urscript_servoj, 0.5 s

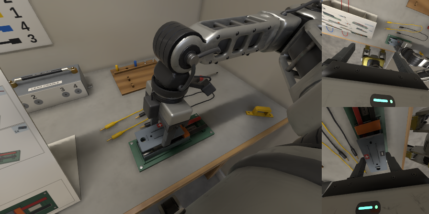R joints 94 55 -87 141 -84 83 0, 278 -136 76, 1 15 -99, -100 6 0, 58. L joints 156 18 -113 80 -30 104 -123, 335 70 394, 0 0 -100, 0 -100 0, 110. Torso joints 341. Base. Head -30 47. Camera 109 -40 374, 59 -34 -73, -50 -86 0
servoj([1.6479, 0.9514, -1.5257, 2.4598, -1.4598, 1.4553, 0.0046]) # right
rq_move(120) # right
servoj([2.7199, 0.3067, -1.9712, 1.3950, -0.5236, 1.8167, -2.1482]) # left
rq_move(0) # left
set_torso([0.341])
set_base([0.000, 0.000, 0.0000])
set_head([-0.5284, 0.8220])

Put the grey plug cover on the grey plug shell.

servoj([1.6323, 0.9599, -1.5350, 2.4618, -1.4796, 1.4458, -0.0058]) # right
rq_move(144) # right
set_head([-0.5280, 0.8209])
